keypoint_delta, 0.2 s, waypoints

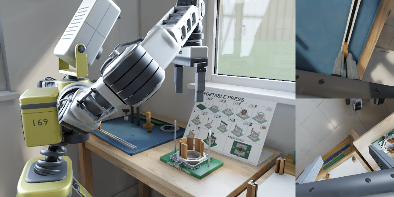R 106 131 639, 0 100 0, -29 0 96, 110. L -309 449 1441, 0 100 -1, -76 0 -65, 7. Base. Camera 535, 0 22 98, 100 2 0

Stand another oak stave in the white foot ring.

L500499500505500504495500495 B500500500
